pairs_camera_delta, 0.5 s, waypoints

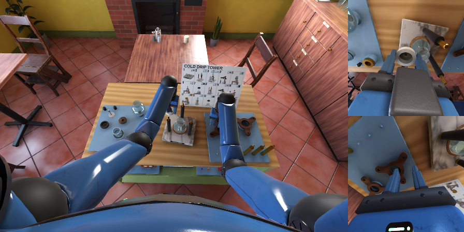R 243 46 891, 0 54 84, -95 -25 16, 35. L -24 -33 896, -1 54 84, 98 18 -10, 53. Base. Head 3 57. Camera 917, 0 -54 -84

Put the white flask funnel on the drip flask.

R: position x=+0 y=+0 z=+0 | L: position x=+63 y=+37 z=-5 rotation rx=-0.2 ry=+0.1 rz=+0.0 grip=-10 | base forward=+0 left=+0 turn_left=+0.0 | head pan=-0.1 tilt=+0.0
